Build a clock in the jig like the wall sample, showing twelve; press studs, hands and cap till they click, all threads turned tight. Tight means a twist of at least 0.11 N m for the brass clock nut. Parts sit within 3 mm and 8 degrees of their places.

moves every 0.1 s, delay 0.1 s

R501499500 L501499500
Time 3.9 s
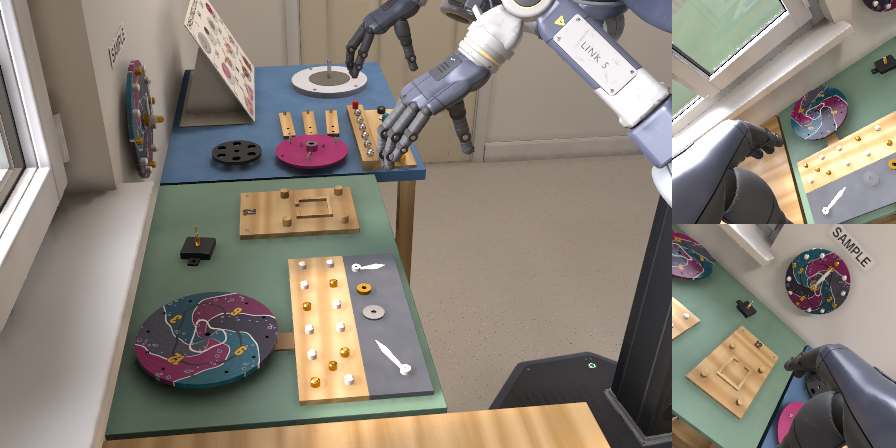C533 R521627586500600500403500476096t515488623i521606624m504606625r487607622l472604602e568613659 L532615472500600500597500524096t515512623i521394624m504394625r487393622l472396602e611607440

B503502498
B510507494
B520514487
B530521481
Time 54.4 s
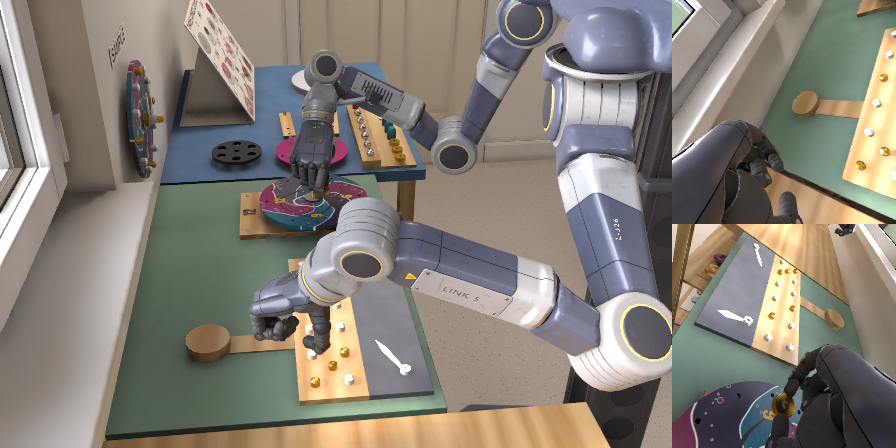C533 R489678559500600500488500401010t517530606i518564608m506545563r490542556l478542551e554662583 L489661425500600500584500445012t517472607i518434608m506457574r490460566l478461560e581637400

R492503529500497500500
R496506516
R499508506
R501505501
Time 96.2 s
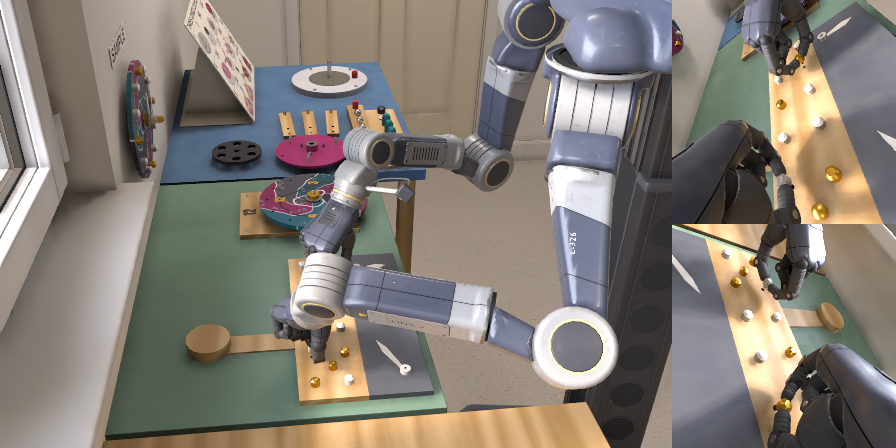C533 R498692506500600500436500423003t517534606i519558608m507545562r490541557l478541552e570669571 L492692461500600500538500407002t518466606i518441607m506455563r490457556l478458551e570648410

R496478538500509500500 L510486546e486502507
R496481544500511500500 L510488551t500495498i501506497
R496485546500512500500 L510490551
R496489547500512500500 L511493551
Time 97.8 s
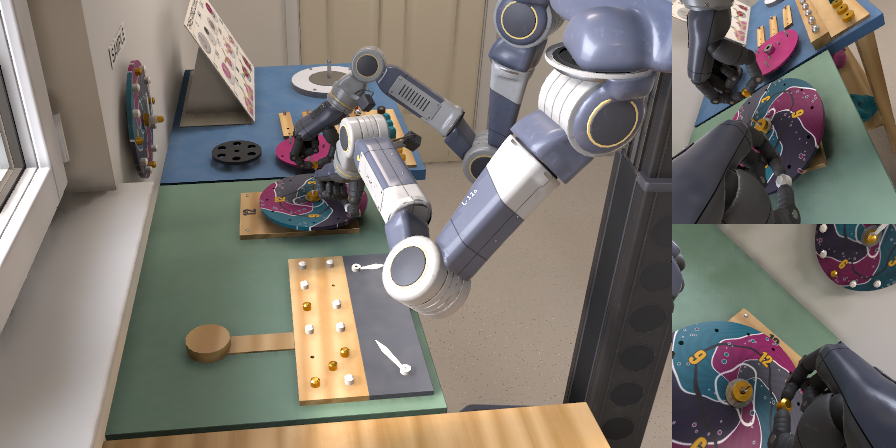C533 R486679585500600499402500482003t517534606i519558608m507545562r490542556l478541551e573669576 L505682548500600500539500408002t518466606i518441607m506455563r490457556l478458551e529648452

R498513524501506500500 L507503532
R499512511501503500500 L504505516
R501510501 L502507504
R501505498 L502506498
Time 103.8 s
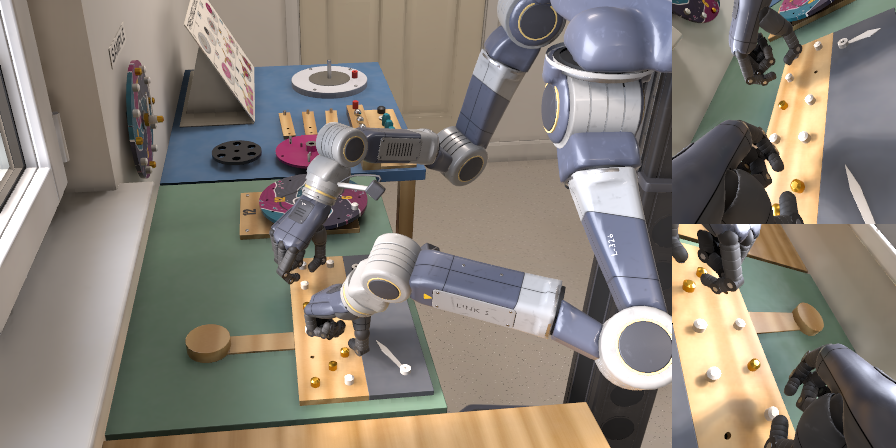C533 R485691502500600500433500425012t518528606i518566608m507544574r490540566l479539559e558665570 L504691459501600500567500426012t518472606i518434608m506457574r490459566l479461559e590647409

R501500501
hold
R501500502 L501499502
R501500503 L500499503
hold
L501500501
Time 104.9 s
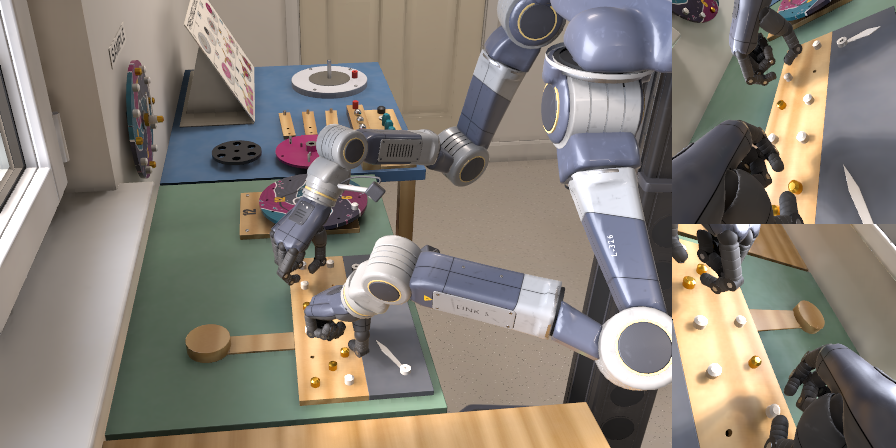C533 R486693503500600500433500425010t518529606i518565607m507544574r490540566l479539559e559666570 L504693460500600500567500426010t518471606i518435607m506457574r490459566l479461559e591648409

R501512501t500503499i500497499m500500499r500500499l500500499 L501512500t500497499i500503499m500500499r500500499l500500499
R500509501t500500501i500499500m500500501r500500501l500500501 L501510501t500500501i500500501m500500501r500500501l500500501
R501507501t500502499i501497499m500500499r500500499l500500499 L501507501t500499500i500501500l500500499
Rt500499501i500501501m500500501r500500501l500500501 L501503501t500501501i500499501l500500501
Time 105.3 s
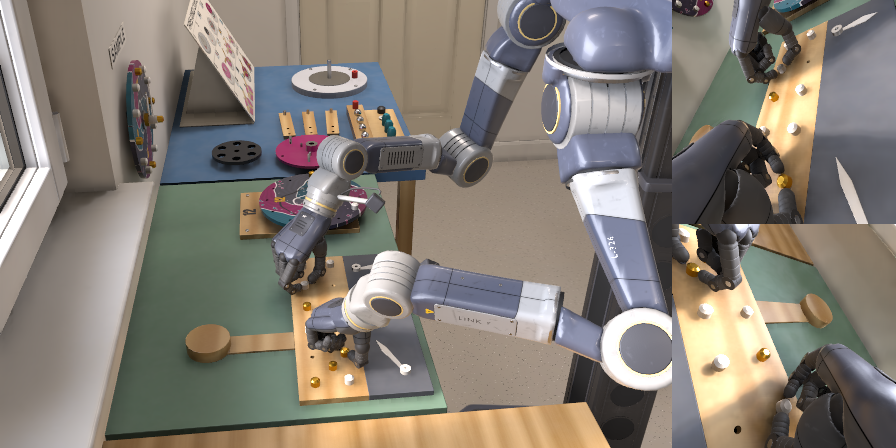C533 R486698503500600500433500425008t518531606i518563607m506544573r490540565l478539559e560666570 L504698459500600500567500426008t518470606i518437607m506457574r490460566l479461559e591649411

hold
Rt500503501i500497501 Lt500497500i500503501
Rt500504500i500496501 Lt500496500i500504501
Rt500504500
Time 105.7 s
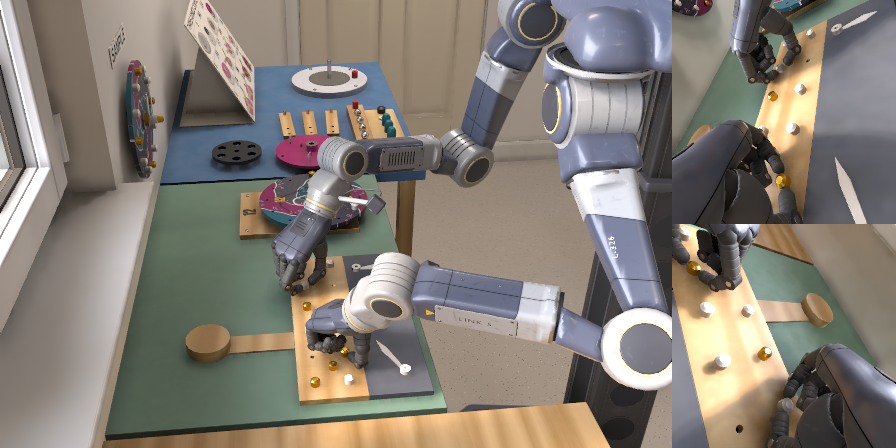C533 R486697503499600500433499425006t518532606i518562607m506543574r490540566l478539560e561666570 L504698460500600500567500426006t518469606i518438607m506457574r490460566l479461560e591649411

Rt499503500i500496500 Lt500497501i500504501
Rt500499499i500499499 Lt500500501i500500501
Rt500502498i500497498m500500498r500500498l501500498 Lt500500499i500502499m500500499r500500499l500500499
Rt501504497i501495497m500500497r500500497 Lt501498498i501504498m500500497r500500497l500500497
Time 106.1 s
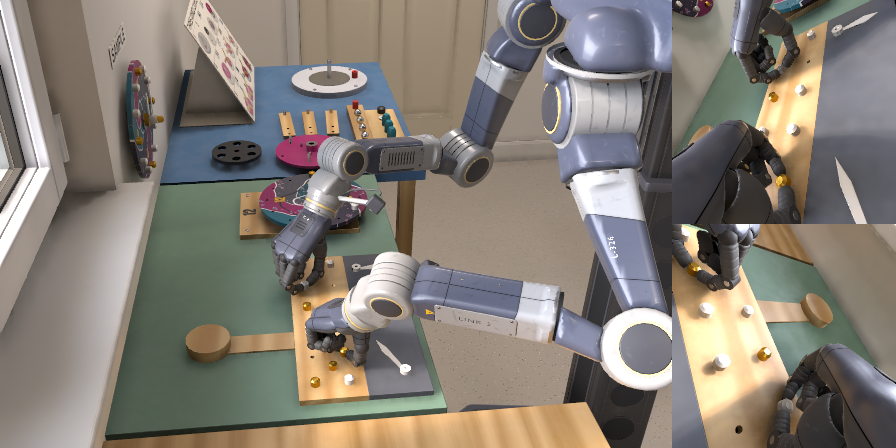C533 R486698503499600500433499425003t517533606i518559607m506543574r490540566l479539559e561666570 L504697460500600500567500426003t518466606i518440608m506457574r490460566l479461560e591649411

Rm500500497l501500497 Lt501496497i501505497l501500497
Rt501505499i501495499m500500497r500500497l501500497 Li501504498m500500497r500500497
Rm500500497r500500497 Lt500495498i501505499m500500497r500500497l501499498
Rm500500497r500500497l501500498 Lm500500497l501500498
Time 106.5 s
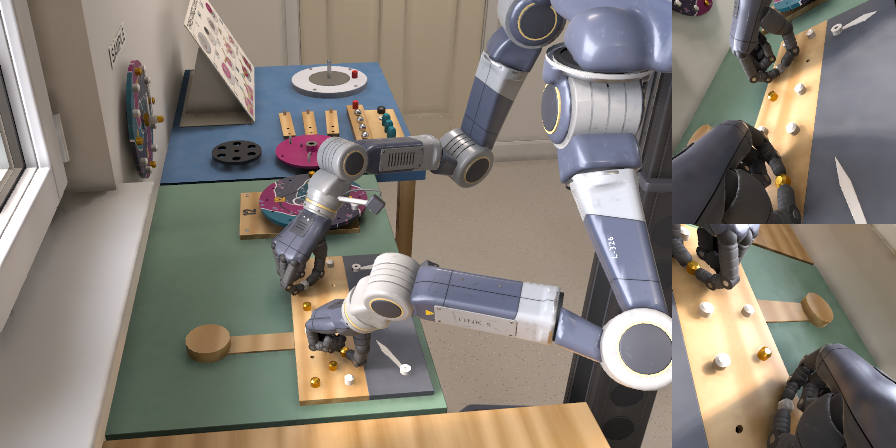C533 R486697503499600500433499425002t518534606i519559607m507544570r490540562l479539556e561666570 L504698460500600500567500426002t518466605i519441606m507457570r490460562l479460556e591649411

R501501500i501494498m500500497r500500497l500500498 Lm500500497r500500497l500500498
Rt500505498m500500497l500500498 Lt500495498i500506498m500500497r500500497l500500498
Rm500500497r500501497l500500498 Lm500500497l500500498
R501500500 L501500500i501506498m500500497r500499497l500499498
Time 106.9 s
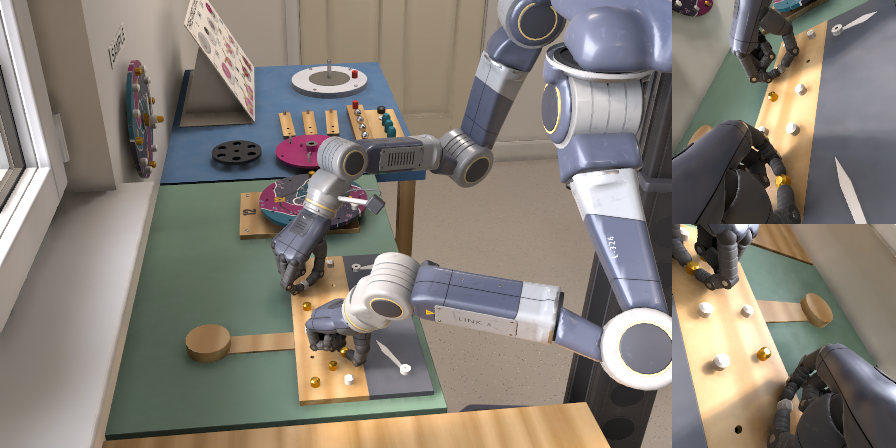C533 R485697503499600500433499425002t518534606i519559607m507544566r491540559l479539553e560666570 L504698460500600500567500426002t518466606i518441607m507457566r491460559l479460554e591649411

R501498500m500501498l500501498 L501498500
R501493500 L501493500m500499498l500499498
R501488502t501506497m500501498r499501499 L501489502r499499499
R499484509500502500500 L499484510
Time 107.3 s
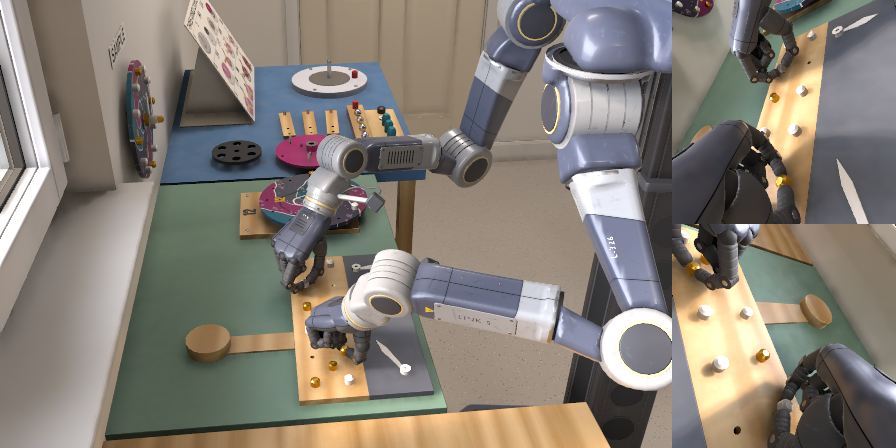C533 R486695503500600500433500425002t518534606i519559608m507545564r490541557l479540552e560666570 L504695460500600500567500426002t517466606i519441608m507456564r490459557l479459551e591648410

R497483518500504500500r499501499l500501499 L498481521500501500500
R494483530500507500500 L496482535500502500500t501494498m500499499r500498499l500499500
R492486540500510500500 L494485545500502500500
R491488545500511500500r500502499l500501500e505501509 L493488550500502500500
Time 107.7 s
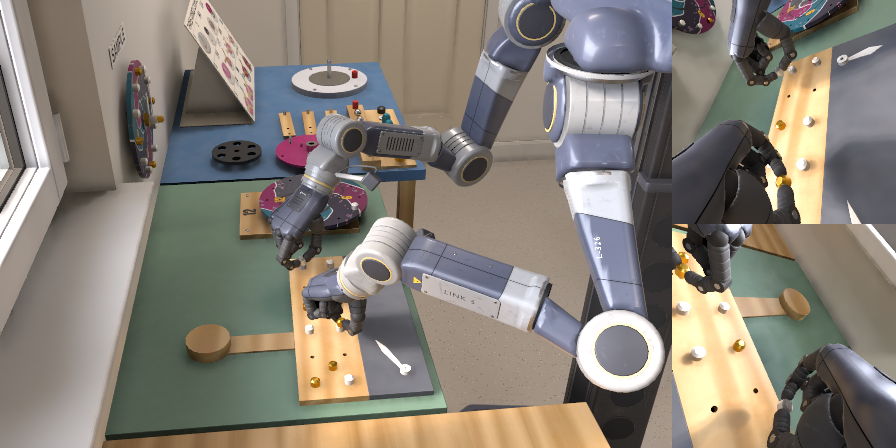C533 R483688515500600500426500433002t518534606i519559608m507545563r490542556l478541551e561667572 L501688473500600500565500424002t518466606i519441608m507455563r490457556l478458551e581650412

R490490546500511500500 L493490550500503501500
R490492545500512500500 L493492550500503501500
R491493545500512500500 L493493550500502500500
R491494545500511500500 L494494550500502500500e458500522
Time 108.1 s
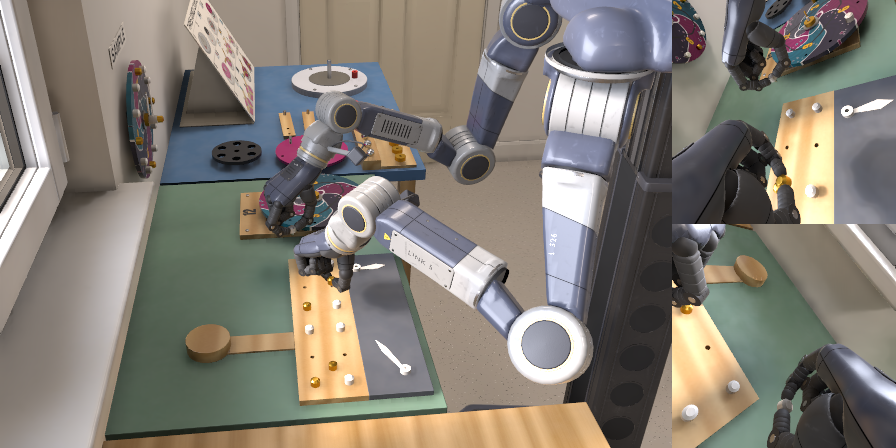C533 R477685534500600500415499447002t518534606i519559608m507545563r490543556l478542551e563667575 L497684494500600500562500422002t518466606i519441608m506455563r490457556l478458551e563654419

R491494545500511500500 L494494551500503501500e458497523
R491495546501512500500 L493495550500503501500e459495526
R491496546501512500500 L493496550501502500500e461494529
R490496545500511500500 L494496551501502500500e463492531
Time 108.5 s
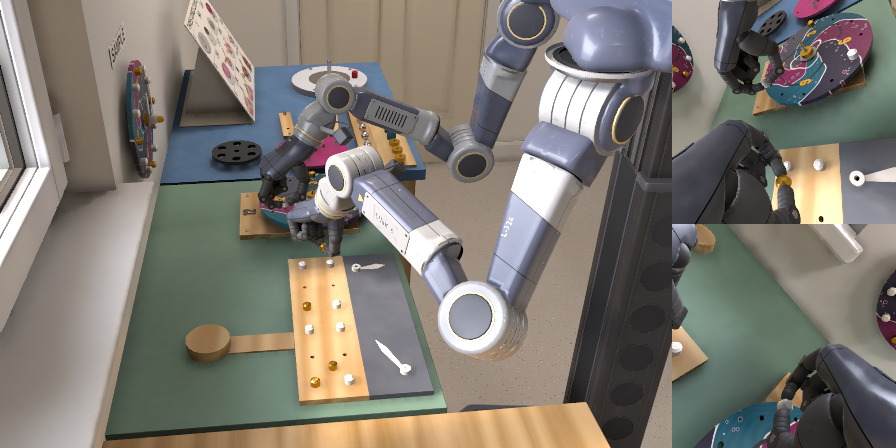C533 R473683551500600500408500460002t518534606i519559608m507545563r490543556l478542551e564667576 L493683513501600499560499420002t518466606i519441608m506455563r490457556l478458551e549652427

R490496545500511500500 L494496551501503501500e465490533
R491498545501512500500 L493497550500503501500e469488535
R491499543501511500500 L493499548500502501500e473487537
R493500536500509500500 L495501541501502501500e480489532
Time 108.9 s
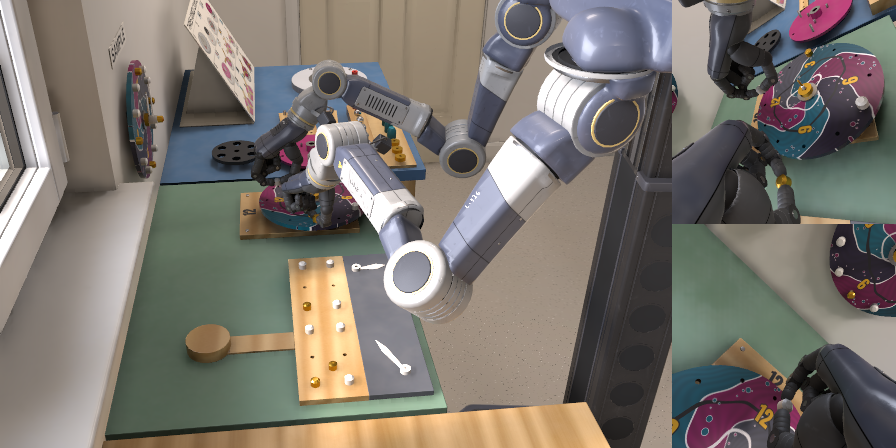C533 R467682573500600500402500478002t518534606i519559608m507545563r490543556l478542551e561665580 L489682538501600499557499418002t518466606i519441608m506455563r490457556l478458551e530646445

R495503526500507500500 L496503531
R498506514 L498506516501501500500
R500507503 L500507504
R501505498 L501505499
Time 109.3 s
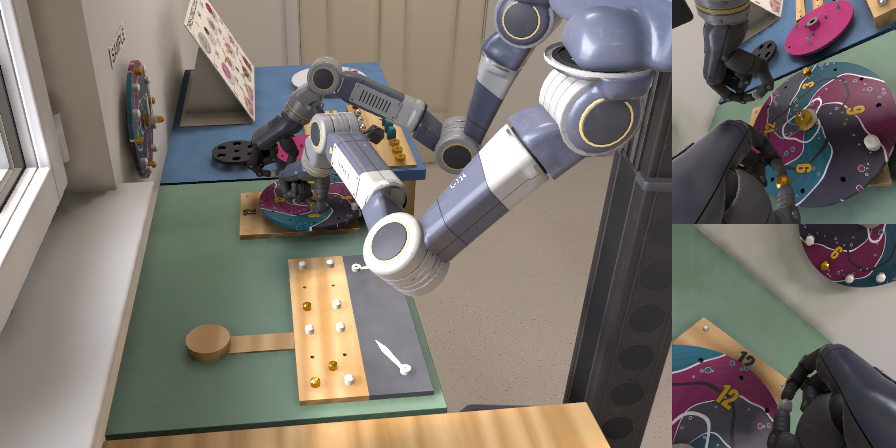C533 R465684581500600500401500484002t518534606i519559608m507545563r490543556l478542551e560665581 L487684547501600500555499417002t518466606i519441608m507455563r490457556l478458551e526645452

R501501498 L501502498
L501500498500500501500
R501499500500501501500
hold
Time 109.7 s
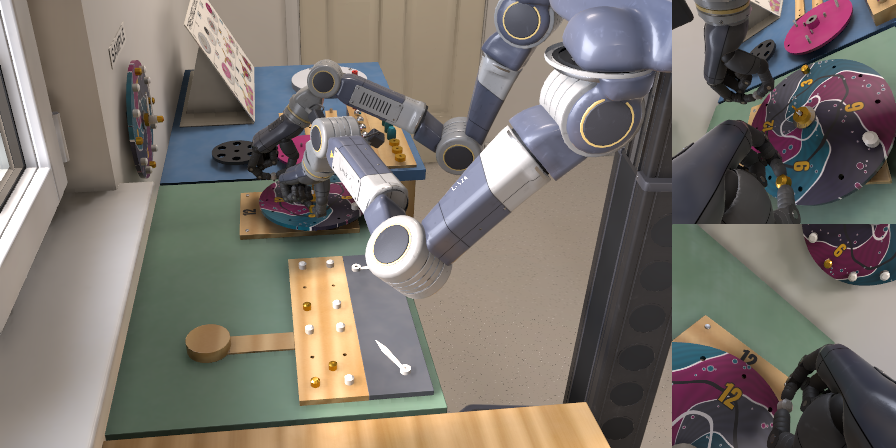C533 R465685581500600500401500485002t518534606i519559608m507545563r490543556l478542551e561665581 L487685546500600500555500417002t518466606i519441608m506455563r490457556l478458551e527645451

R501499499500500500500
hold
hold
hold
R501499499
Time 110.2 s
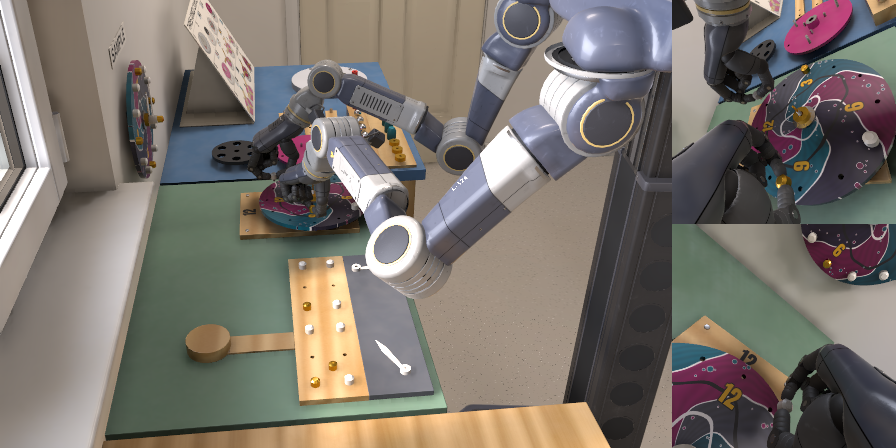C533 R465685581500600500401500485002t518534606i519559608m507545563r490543556l478542551e561665581 L487685546500600500555500417002t518466606i519441608m506455563r490457556l478458551e527645451

R501499498 L501500498
hold
hold
hold
R500504499 L502504500
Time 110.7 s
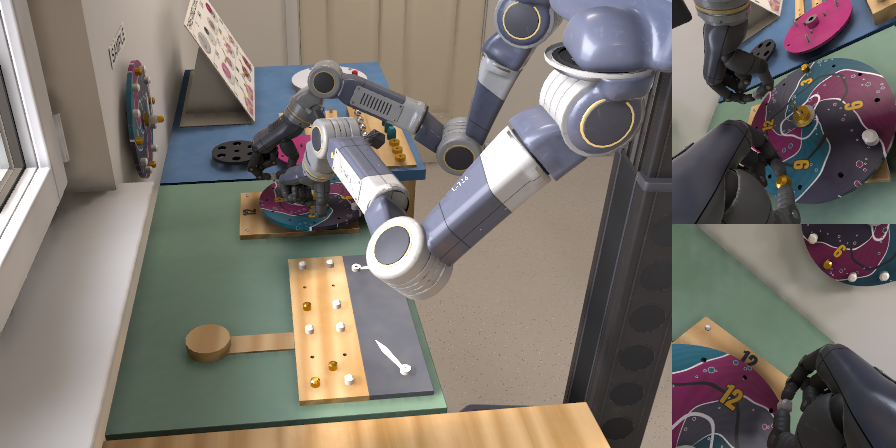C533 R465685580500600500401500485002t518534606i519559608m507545563r490543556l478542551e561665581 L487685546500600500555500417002t518466606i519441608m506455563r490457556l478458551e527645451

R499509499 L503510501
R499510499t501505498i501494496 L503511500
R500509500 L502509500
R501507500 L500507499
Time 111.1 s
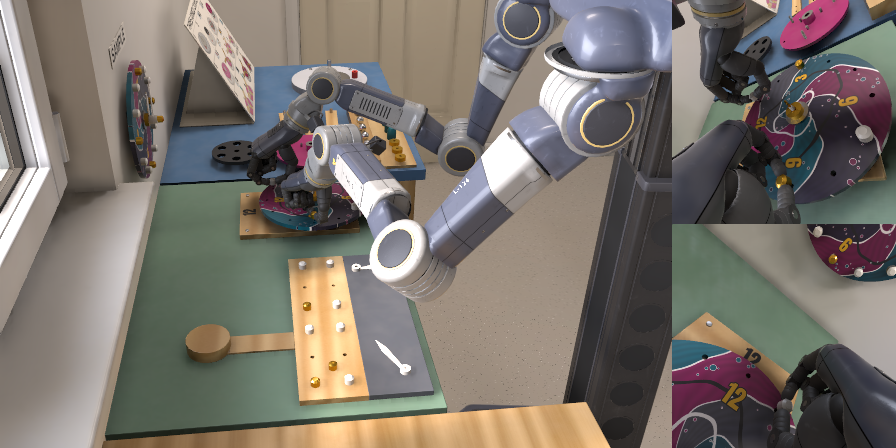C533 R464689580500600500401500485003t518534606i519559607m507545563r490543556l478542551e562666580 L488689546500600500555500417002t518466606i519441608m507455563r490457556l478458551e529647451

R501505499 L501506499
R501503499
hold
hold
